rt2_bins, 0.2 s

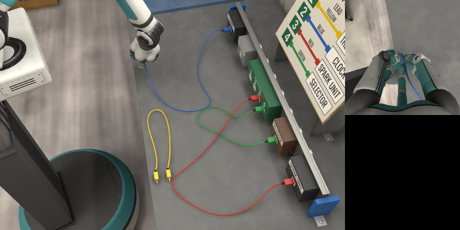R 499 41 68, -2 50 -86, 9 -86 -50, 12, tips 0 -14 145, 12 -4 146, 9 11 145, -10 10 145, -12 -4 146. Base. Camera 231 -938 1016, 21 56 -80, 90 -43 -7

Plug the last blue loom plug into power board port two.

0 134 121 138 106 115 113 254 128 128 128 128 128 128 128 128 128 128 128 128 128 128 128 128 128 128
